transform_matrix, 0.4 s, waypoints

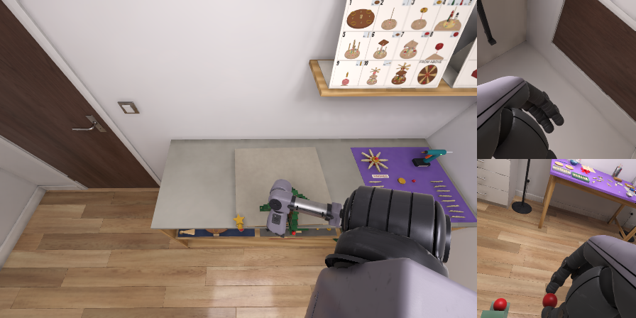R 118 -319 169, -22 -14 -97, -19 98 -10, 5, tips 15 32 124, 22 60 125, 5 44 69, -12 41 61, -27 38 55. L 478 295 495, 69 8 -72, -73 12 -68, 42, tips 15 -18 124, 23 -76 125, 5 -75 125, -13 -76 122, -34 -76 109. Base. Head -60 58. Camera 194 -60 1045, 27 -46 -84, -87 -50 0
right matrix: -0.958 -0.190 -0.217 0.118 -0.162 0.977 -0.140 -0.319 0.239 -0.099 -0.966 0.169; gripper: 0.005; thumb: 0.015 0.032 0.124; index: 0.022 0.060 0.125; middle: 0.005 0.044 0.069; ring: -0.012 0.041 0.061; little: -0.027 0.038 0.055
left matrix: -0.034 -0.727 0.685 0.478 -0.989 0.124 0.082 0.295 -0.145 -0.675 -0.723 0.495; gripper: 0.042; thumb: 0.015 -0.018 0.124; index: 0.023 -0.076 0.125; middle: 0.005 -0.075 0.125; ring: -0.013 -0.076 0.122; little: -0.034 -0.076 0.109
base: 0.000 0.000 0.000
head: -1.051 1.006

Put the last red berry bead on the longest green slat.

right matrix: -0.921 -0.389 -0.006 0.256 -0.389 0.921 -0.001 -0.381 0.006 0.002 -1.000 0.176; gripper: 0.000; thumb: 0.016 0.035 0.123; index: 0.022 0.057 0.124; ring: -0.011 0.041 0.061
left matrix: -0.035 -0.727 0.685 0.478 -0.989 0.124 0.081 0.295 -0.144 -0.675 -0.724 0.495; index: 0.023 -0.075 0.125; ring: -0.014 -0.076 0.122
